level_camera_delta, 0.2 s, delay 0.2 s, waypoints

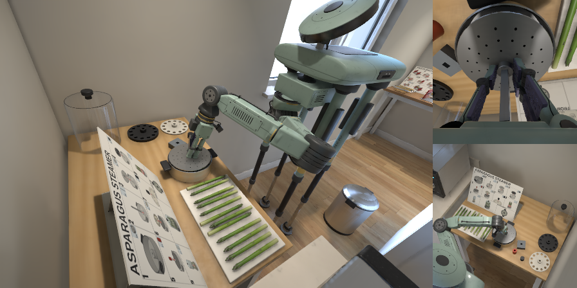R -38 496 614, -27 96 -10, 33 0 -94, 28. Base. Camera 1423, 7 59 81, 99 -12 0

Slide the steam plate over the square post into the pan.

R500521500500499500491 B500500500
